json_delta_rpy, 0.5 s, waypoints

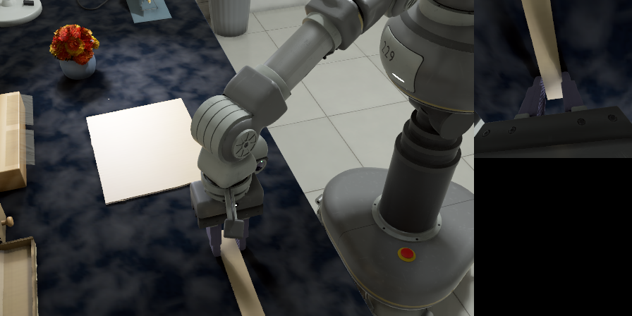R 630 330 762, 0 0 -100, 100 1 0, 29. Camera 770 831 1403, -22 -71 -67, -96 30 0

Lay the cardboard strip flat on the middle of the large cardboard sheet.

{"arm": {"position": {"x": 10.2, "y": -34.5, "z": 50.0}, "grip": 0.20}}
